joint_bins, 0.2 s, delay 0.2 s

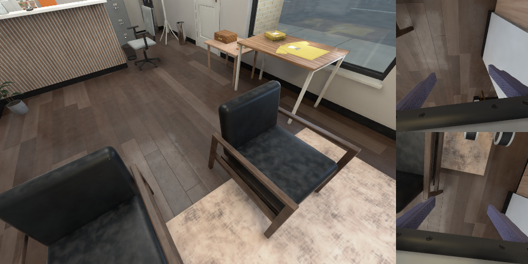R joints 105 24 -80 70 -82 110 -131, 530 -148 246, 0 0 -100, 0 100 0, 128. L joints 123 32 -103 91 -85 83 -118, 569 158 261, 42 4 -91, -9 100 0, 128. Torso joints 213. Base. Camera -132 -1063 752, 60 -36 -72, -57 -82 -7

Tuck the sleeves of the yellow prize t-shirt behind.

128 127 128 127 128 128 128 255 128 129 128 128 128 128 128 255 128 133 128 126
